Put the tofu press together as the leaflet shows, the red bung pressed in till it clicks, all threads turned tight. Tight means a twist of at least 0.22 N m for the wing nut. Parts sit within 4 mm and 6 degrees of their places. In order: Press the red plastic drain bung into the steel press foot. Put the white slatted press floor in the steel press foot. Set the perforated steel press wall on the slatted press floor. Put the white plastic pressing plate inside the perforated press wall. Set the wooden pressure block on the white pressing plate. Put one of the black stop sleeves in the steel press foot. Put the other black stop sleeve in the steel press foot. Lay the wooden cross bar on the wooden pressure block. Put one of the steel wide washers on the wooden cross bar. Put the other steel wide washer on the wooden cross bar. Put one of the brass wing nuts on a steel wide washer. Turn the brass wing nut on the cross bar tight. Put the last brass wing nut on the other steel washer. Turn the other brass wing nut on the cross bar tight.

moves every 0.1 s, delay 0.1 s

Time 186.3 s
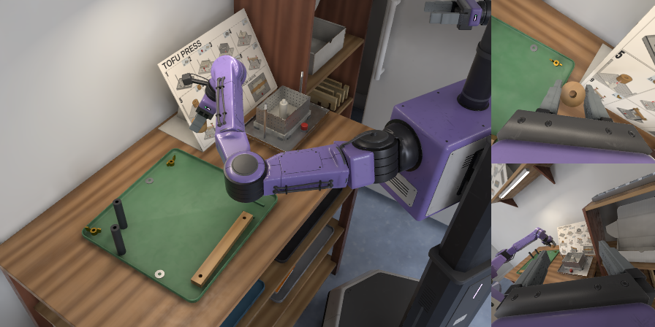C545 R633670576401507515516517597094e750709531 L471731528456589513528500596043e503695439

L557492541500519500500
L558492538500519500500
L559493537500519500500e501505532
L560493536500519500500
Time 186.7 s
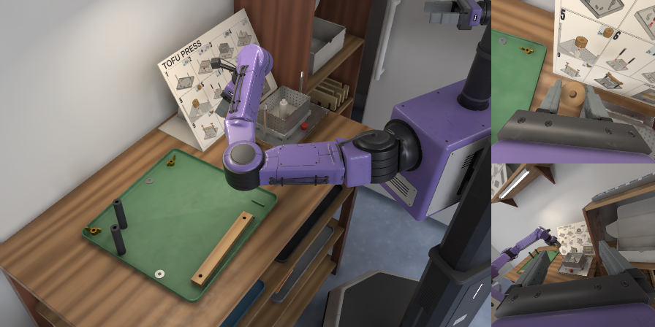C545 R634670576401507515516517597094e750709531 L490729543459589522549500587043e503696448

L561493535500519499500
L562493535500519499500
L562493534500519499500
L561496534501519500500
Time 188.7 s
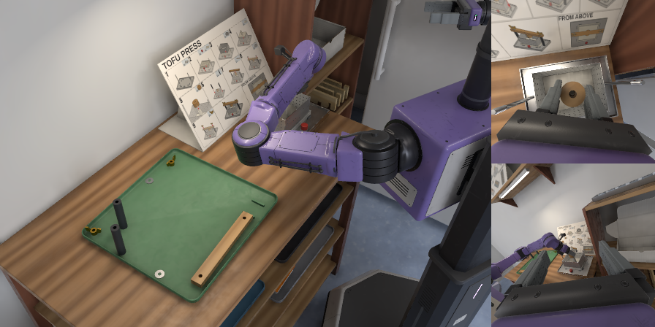C545 R634670576401507515516517597094e750709531 L534737567474589538583500556043e508703474

hold
L500501500
hold
hold
L500501500500500500513
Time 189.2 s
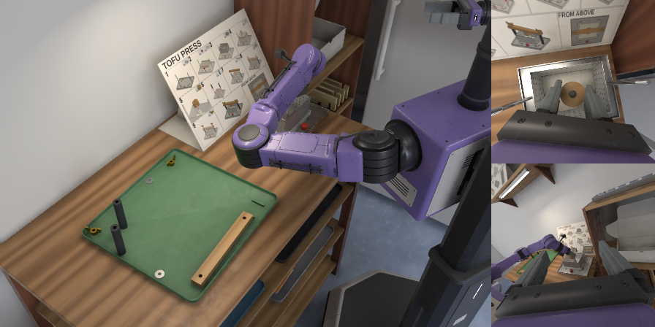C545 R634670576401507515516517597094e750709531 L534739567474588539583500556043e508704473

hold
hold
hold
L500499500
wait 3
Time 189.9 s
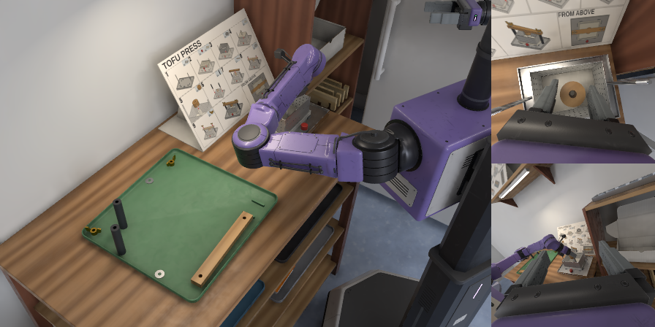C545 R634670576401507515516517597094e750709531 L534739567474588539583500556056e508704473

L500483500
L499466499500499500500
L495449495500496500500
L488446488499493500500e497473500
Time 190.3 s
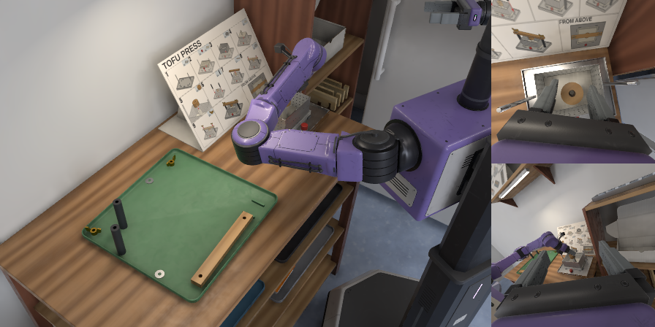C545 R633670576401507515516517597094e750709531 L533730567473588539582500557056e508699474

L474461475500491500500e492481481
L462481463500491500500e488492461
L452497454500491500500e487500446
L449503451499491500484
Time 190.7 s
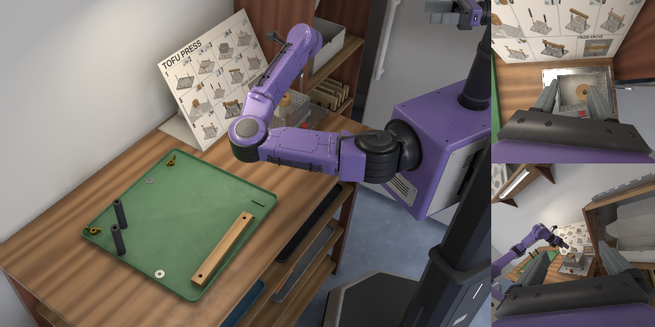C545 R634670576401507515516517597094e750710531 L525720558470588536577500564056e505695468

L448506450499491500500
L449506450499491500500
L449506450500491500500
L449505450500491500500
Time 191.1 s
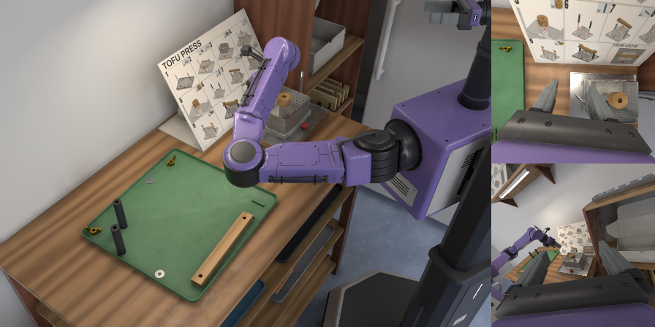C545 R634670576401507515516517597094e750709531 L507722542466588533569500572048e503695448

L449506450500492500500
L449506450499492500500
L449506451499492500500
L449505451500491500500
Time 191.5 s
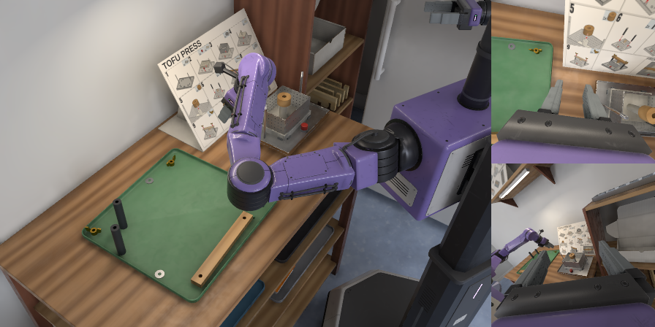C545 R634670576401507515516517597094e750709531 L487724523463588529561500579040e507690424

L449505450500491500500
L449505450500491500500
L450505450500491500500
L450505451500492500500e516490476
